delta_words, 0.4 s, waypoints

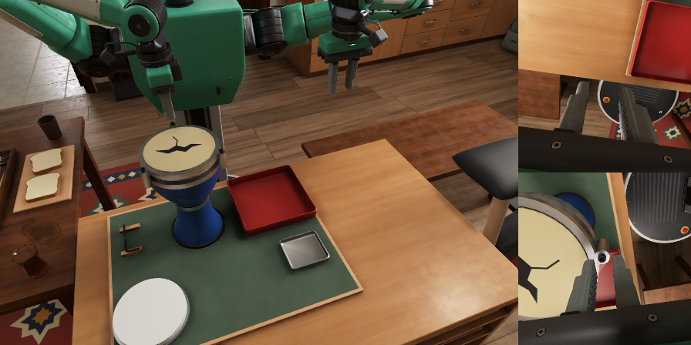R -223 437 689, 0 100 1, -29 -1 96, 18. L 176 419 751, 0 100 1, -96 1 -30, 32. Base. Camera 753, -3 68 74, 100 4 0

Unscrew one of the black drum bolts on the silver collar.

R right 2 down 20 near 1 tipaway 0 L right 0 B500500500
